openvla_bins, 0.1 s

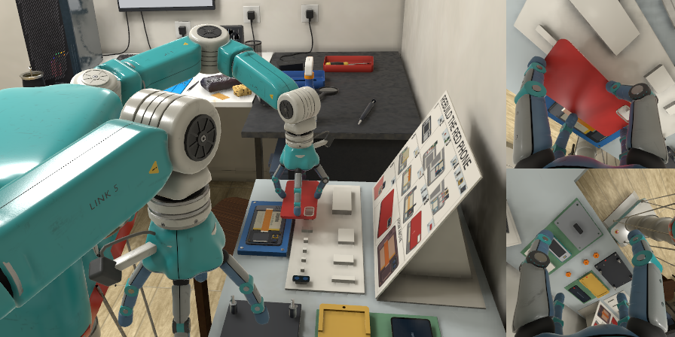R -64 156 589, 5 89 45, 2 -45 89, 126, tips 0 -73 123, 72 0 123, 0 72 123, -72 0 123. L 107 57 1257, 5 89 45, 99 2 -16, 62, tips 0 37 123, 81 0 120, 0 -38 123, -80 0 120. Base. Camera 687, -5 -89 -45

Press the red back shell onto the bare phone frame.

128 128 128 128 128 128 255 128 128 128 128 128 128 128 128 128 128 128 128 112 135 122 128 128 128 95 128 128 128 128 128 128 128 128 128 128 128 128 128 128 128
